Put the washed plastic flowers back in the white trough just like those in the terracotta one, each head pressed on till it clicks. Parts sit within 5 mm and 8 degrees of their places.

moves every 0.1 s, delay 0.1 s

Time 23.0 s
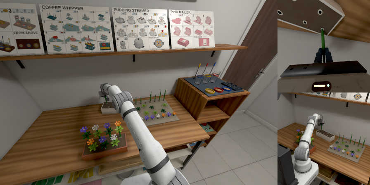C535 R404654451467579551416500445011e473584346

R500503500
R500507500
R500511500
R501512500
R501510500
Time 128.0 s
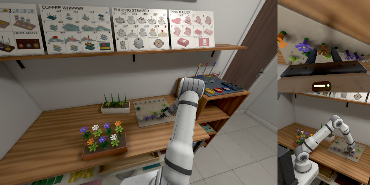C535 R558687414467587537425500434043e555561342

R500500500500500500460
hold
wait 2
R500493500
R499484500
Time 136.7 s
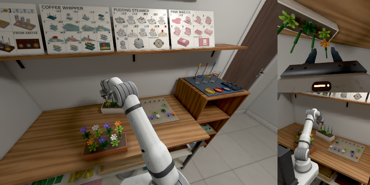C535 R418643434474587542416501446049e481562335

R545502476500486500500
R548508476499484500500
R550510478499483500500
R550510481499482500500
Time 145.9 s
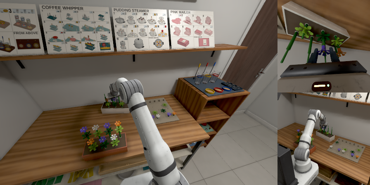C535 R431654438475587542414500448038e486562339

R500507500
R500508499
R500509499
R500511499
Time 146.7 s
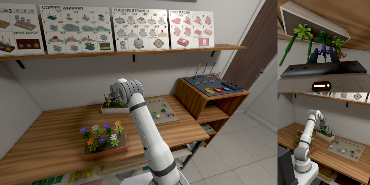C535 R431656438474587543414500448038e486563340

hold
R500501500499500499500
hold
hold
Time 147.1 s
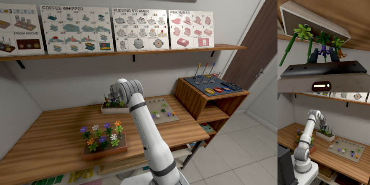C535 R431656438475587543414501448038e486563340

hold
hold
hold
R500502499499500500511
hold
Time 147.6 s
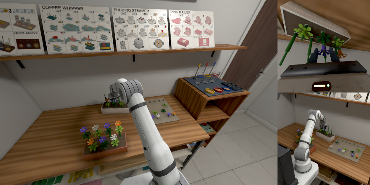C535 R431655438475587543414501448038e486563339

hold
hold
R500496500
R500490500
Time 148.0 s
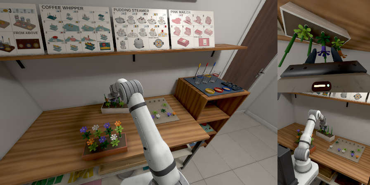C535 R431656438475587542414500448049e486563339

R502480498
R504466496
R510459493
R518461489500499500500
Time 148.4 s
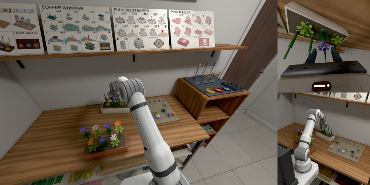C535 R432648437475587542414500448049e487559337

R528472484500498499500
R536486479500497499500
R542500476500497500500
R544511476499497500500
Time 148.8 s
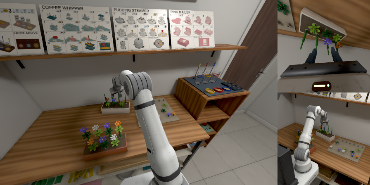C535 R443636431474587542416501446049e495548329

R544518476499497500500
R542523477499496500500
R541525477500496500500
R541526478500497500500
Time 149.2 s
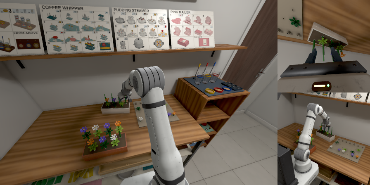C535 R461643421472587540418500442049e504541323

R541527477500497499500
R541528478499496499500
R540530478499496500500
R539531479500497500500
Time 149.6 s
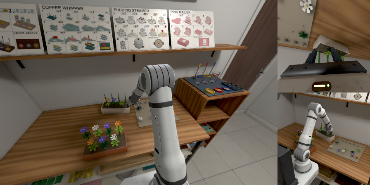C535 R478654411470587539421500438049e511539322

R538533480500497500500
R536535482500497499500
R530537485
R521535490500498500500
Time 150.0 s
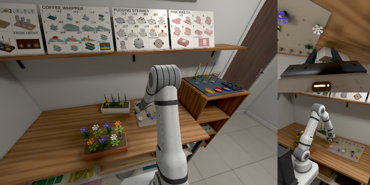C535 R494667403468587537424500435049e518541326

R513530495
R505520499
R500511500
R499504500
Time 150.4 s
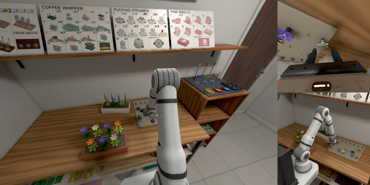C535 R500680400467587537425500434049e521547334

R500502500
R500501501
hold
hold
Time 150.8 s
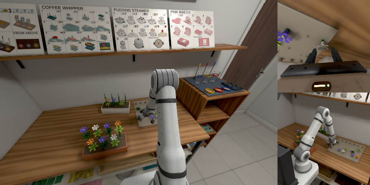C535 R500681400467587537425500434049e521548335

hold
R499502501
R498506503
R498511504
R499513503
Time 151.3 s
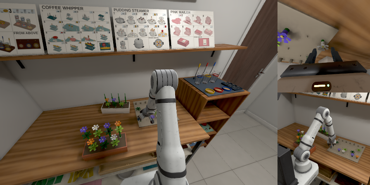C535 R499682401467587537425500434049e520549336

R500511501
R500506500501500500500
R500503500
hold
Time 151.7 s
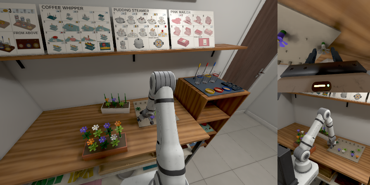C535 R499687402467587537425500434049e520552339

hold
R501499499500500500460
R501499499500500500460
R500500500500500500460
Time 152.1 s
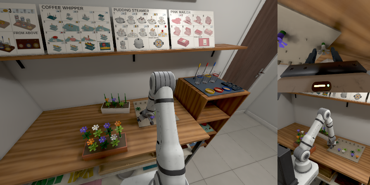C535 R499687402467587537425500434048e520552340

R500500500500500500460
hold
hold
R500494500
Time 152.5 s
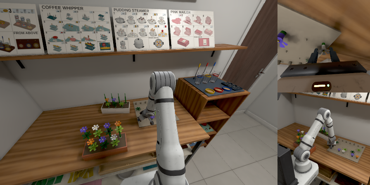C535 R499687402467587537425500434038e520552340

R499486500
R497472501500501500500
R495461503
R488455508500502500500
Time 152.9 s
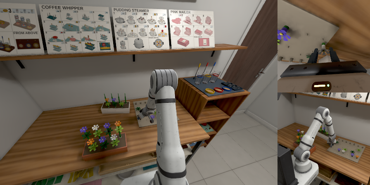C535 R498679402468587538425500434038e520548335

R481455514500503500500
R473459520500504500500
R469464522500504500500
R466469524500504500500
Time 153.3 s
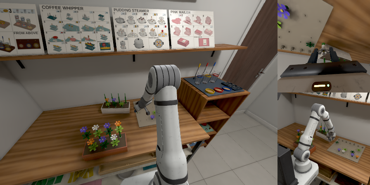C535 R490661409469587539422501438038e517540325

R463472526500505500500
R461476528500505500500
R460479528500505500500
R460481528500505500500
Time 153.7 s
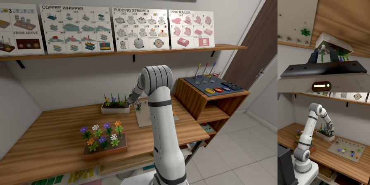C535 R474650420472587541418501443038e510541325

R460484528501505500500
R460488529501504500500
R461494527501503501500
R469504522500502501500
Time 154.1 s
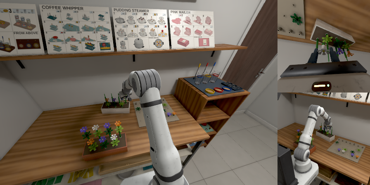C535 R459645430475587542415502447038e502546330

R478512515
R489512508
R496509503
R499505500
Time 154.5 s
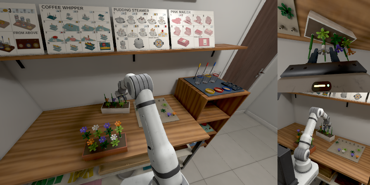C535 R449648437475587543414501449038e496554336

R500504500
hold
hold
hold
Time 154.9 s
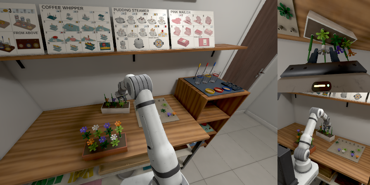C535 R449650437475587543414501449038e495555336

hold
R500500500
R500502500500501500500
R501503500
R501504500
R501504500
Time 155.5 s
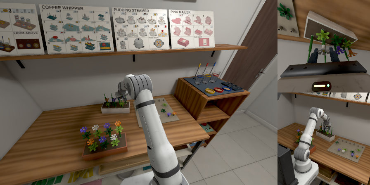C535 R450651438476587543414501450038e495555337

R500505500
R500504500
hold
hold
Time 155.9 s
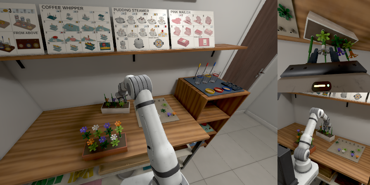C535 R450652438476587543414501450038e495556337

R500501500
R500502500
R500504500
R500506499
R500507499
R500508500
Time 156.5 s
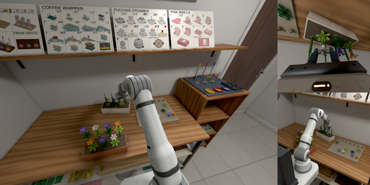C535 R450653438476587543414501450038e495556338

R500509500
R500511500
R500512499499500499500
R500511500
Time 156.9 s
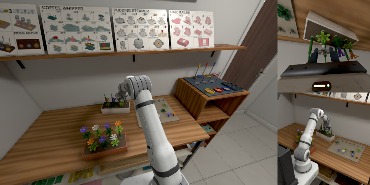C535 R449654438475587544414501450038e495556339

R500501500500500500500
R500501500499500500500
hold
hold
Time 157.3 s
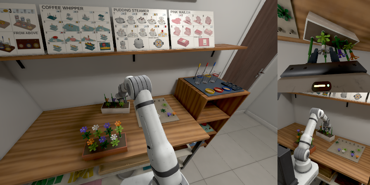C535 R450655438476586544414501450038e495556338

R500501500
hold
R500501500500500499511
hold
R500501499
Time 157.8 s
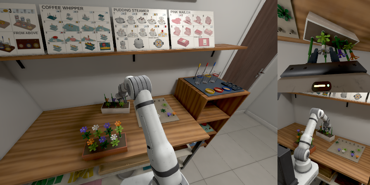C535 R450655438476587544414501450038e495557338

hold
R501497500
R500492500
R501483499
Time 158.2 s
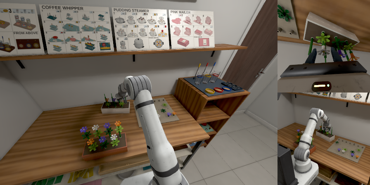C535 R450655438476587543414502450049e495556338

R503470498
R507461498500499501477
R514462499501498501500
R521472500501498501500
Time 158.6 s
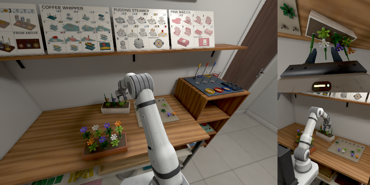C535 R451644437476587543414501449049e497552334

R530490500502498501500
R537508501502497501500
R541522502502496502500
R540532502502495502500
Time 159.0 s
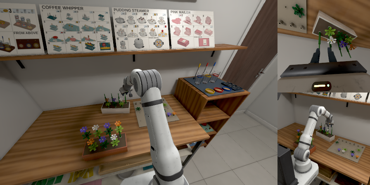C535 R463639437473585545416501446026e504547331

R538538502503495502500
R537539502503496502500
R536540502503496502500
R533542503503495502500
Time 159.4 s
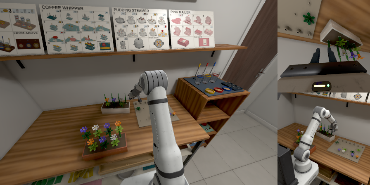C535 R479653438467582546419501441026e512550337

R530544503502496502500
R526544504502497501500
R519540505501498501500
R511535505501498501500
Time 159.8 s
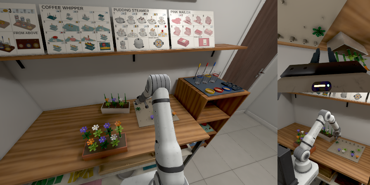C535 R491671439462580547423500437026e518559346

R504524504
R500513502
R499505501
R500503500
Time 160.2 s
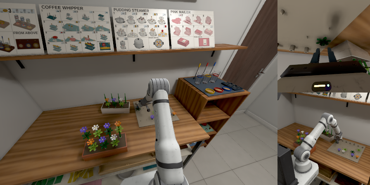C535 R494682441461579547424500435026e520566351

R500501501
hold
hold
R500500500
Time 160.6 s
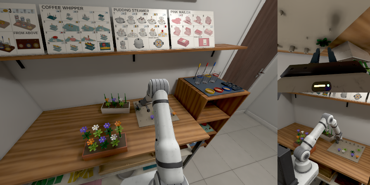C535 R494683441461579547424500435026e520567352

R499503501
R497506503
R497510504
R498512503
R499511501
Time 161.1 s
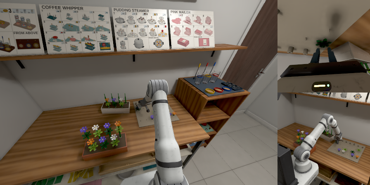C535 R493685442461579547424500435026e519569353

R499506500
R500503500
hold
hold
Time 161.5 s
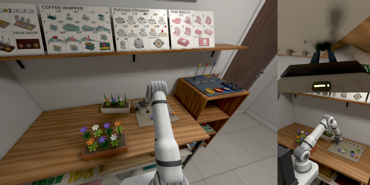C535 R493689443461579547424500435026e519571355

R500499499500500500474
hold
hold
R500500500
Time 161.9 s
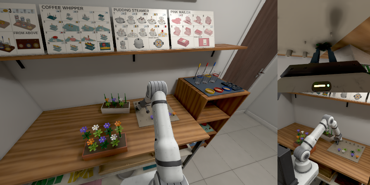C535 R493688443461579547424500435023e519571355

hold
hold
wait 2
R500493500
R500484500
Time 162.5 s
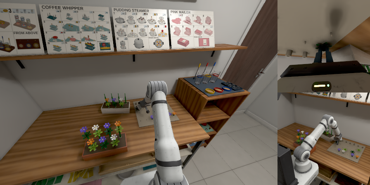C535 R493689443461579547424500435012e519571355

R499468500
R497456499
R494448500500499500500
R490446500500498500500
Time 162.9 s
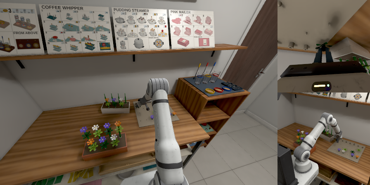C535 R492677443461579547424500435012e519564350

R485446501500498500500
R479448501500498500500
R472451502500497500500
R467455503500497500500
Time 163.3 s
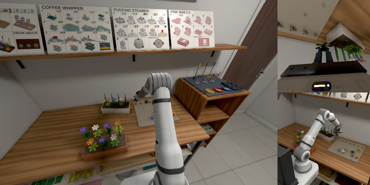C535 R486655443460579546425500433012e517553341

R460461503500497500500
R455467504500497500500
R451474504500497500500
R448480504500497500500
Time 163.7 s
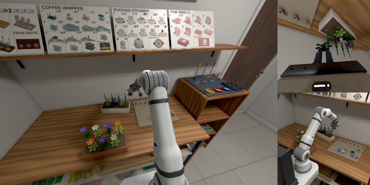C535 R470638444458579544429501430012e511550337

R446485504501497500500
R445489505501497501500
R445491505500497501500
R445492505500497500500
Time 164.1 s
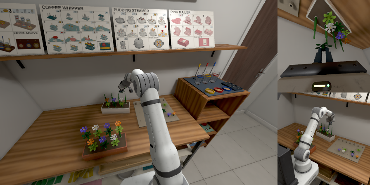C535 R448631446456579542432501427012e501554338

R444493504501497500500
R444495504
R444499505500498501500
R446504505
